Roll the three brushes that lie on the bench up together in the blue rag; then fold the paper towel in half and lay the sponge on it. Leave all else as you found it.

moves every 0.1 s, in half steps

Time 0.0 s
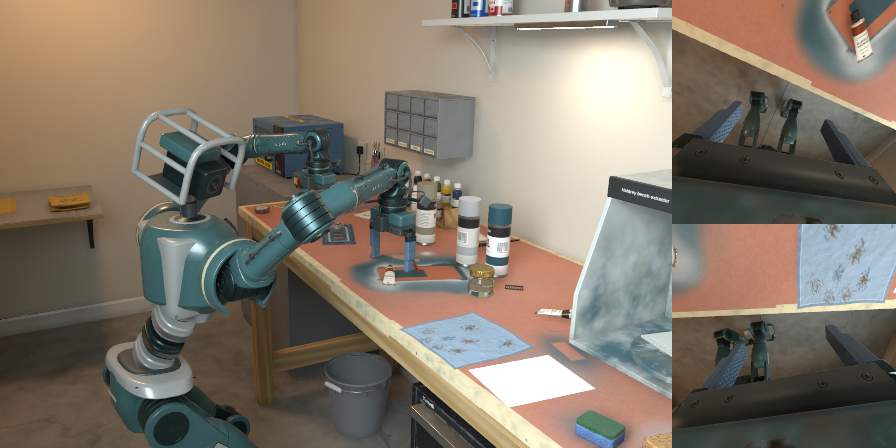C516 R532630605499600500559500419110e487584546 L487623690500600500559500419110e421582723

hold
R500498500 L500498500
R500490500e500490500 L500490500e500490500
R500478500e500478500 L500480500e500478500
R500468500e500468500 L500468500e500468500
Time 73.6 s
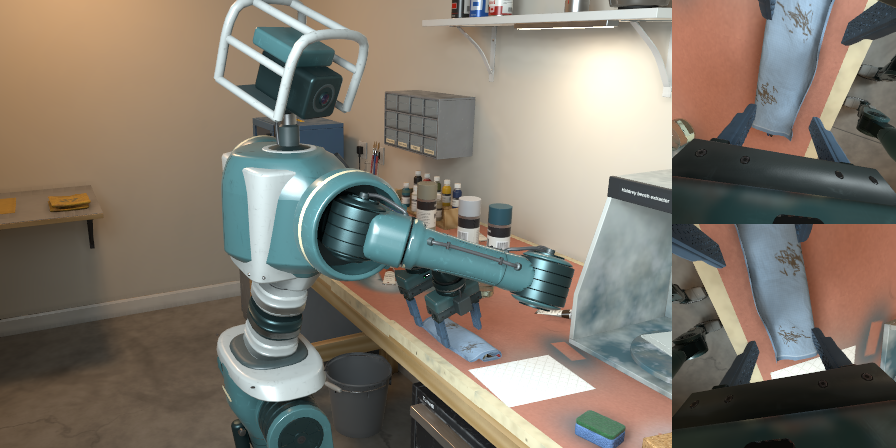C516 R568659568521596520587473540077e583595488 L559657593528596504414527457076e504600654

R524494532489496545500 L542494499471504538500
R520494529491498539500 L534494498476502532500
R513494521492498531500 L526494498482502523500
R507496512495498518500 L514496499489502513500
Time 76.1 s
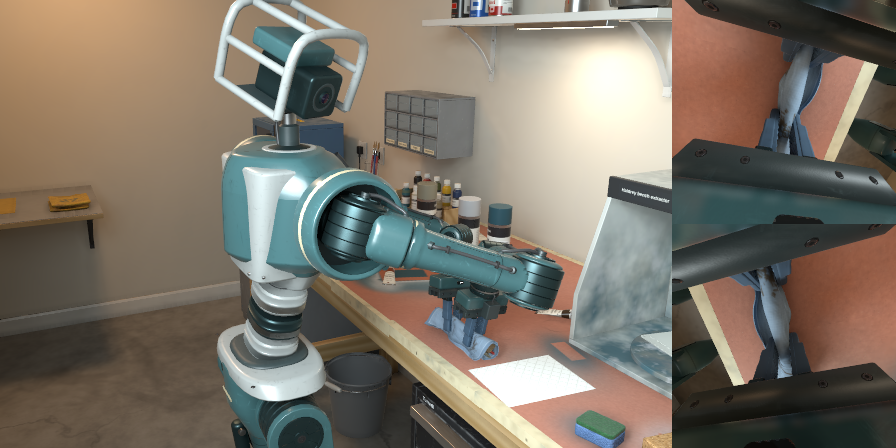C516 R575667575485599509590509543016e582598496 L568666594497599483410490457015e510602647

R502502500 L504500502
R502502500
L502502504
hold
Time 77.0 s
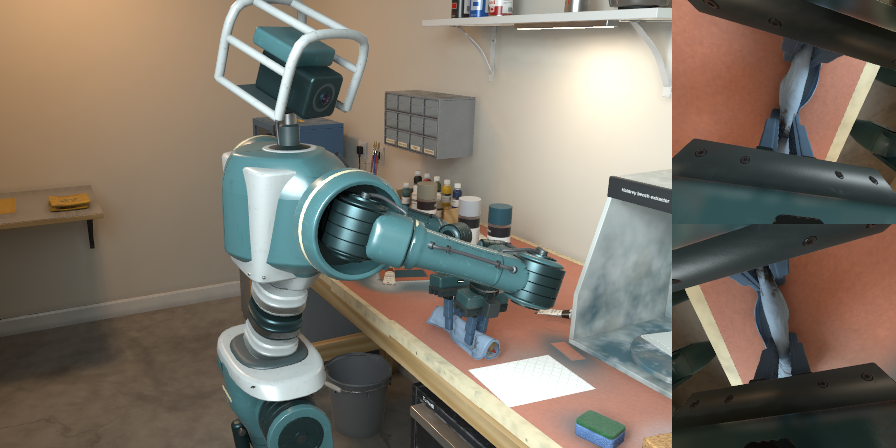C516 R576666576491599512591503542015e582598496 L569665594502599485410495457014e510602648

R513458511517498463500 L513456515519500463500
R517456513521498454500e509472479 L517454517523500454500
R517466511522500448500 L517466517525500450500
R513480509524500448500 L513482513524500448500
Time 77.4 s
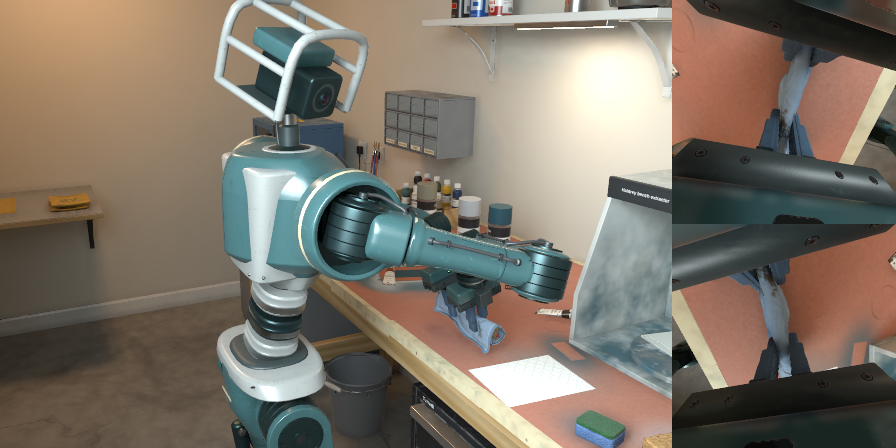C516 R579658578523594526586468540015e584593492 L572657597534594501414531459014e506598653

R496506500523500450500 L496506504525500450500
R481526491519500457500 L482524495521498456500
R471532486512500473500 L471530488512498473500
R467528484505498490500 L469528486
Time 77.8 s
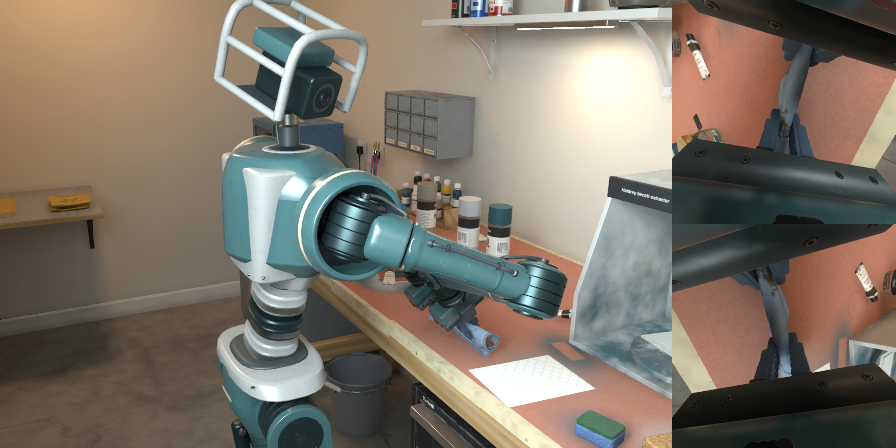C516 R575662577545581537575443534015e582600490 L568661596556582512425556464014e502604654

R471524486 L473522488
R475518488500500500523 L477516490500500500522
R483506491 L485504493
R492494497 L492494497
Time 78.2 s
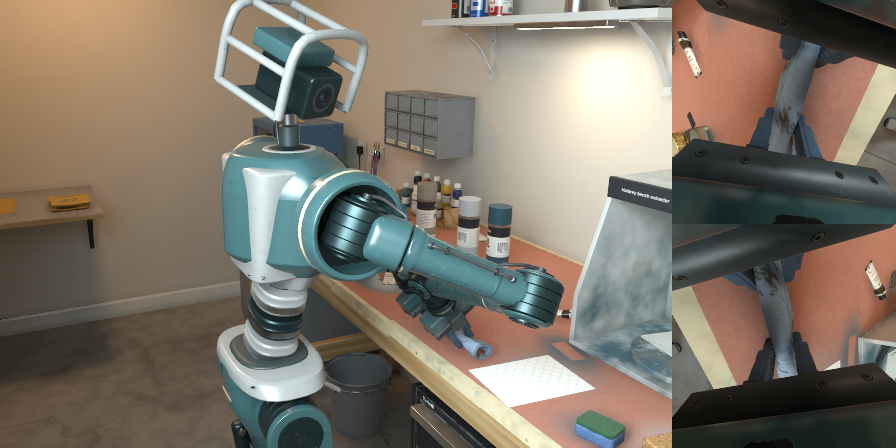C516 R570665575545581537575443535029e580603490 L564663594556582512426556464032e500606653

L496492498
R500494500500500500508 L498494498500500500504
R494486494498500504500 L492488499498500502500
R489472491497500508500 L488474497496500506481e505478508
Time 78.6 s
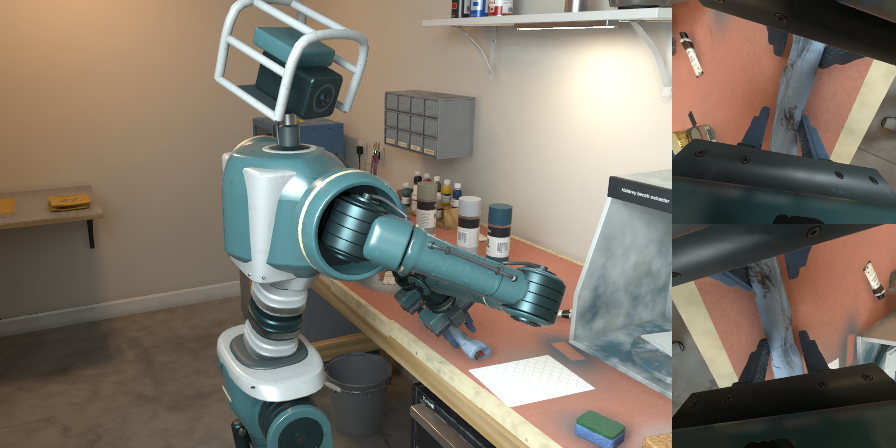C516 R570662574543582536576445535042e581602489 L563661593555583511425555464040e500606654

R489456489493500513500 L490462501495500514500e507468512
R495452490491500517479 L498458506491500521500e509464511
R524466506486500525500 L517466517488500527500
R554482522480500533500e513456515 L536476526488500533500
